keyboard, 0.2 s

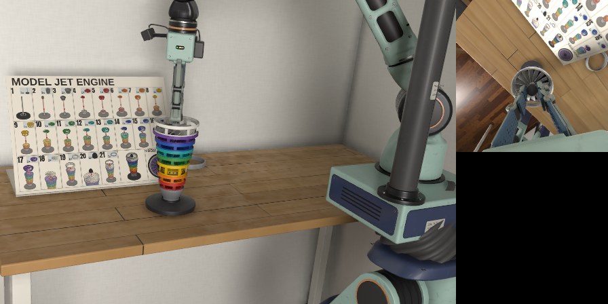R -92 297 1247, 0 100 1, -2 -1 100, 26. Base. Camera 1300, 3 30 95, 100 -10 0

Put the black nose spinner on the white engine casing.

> e22 x26
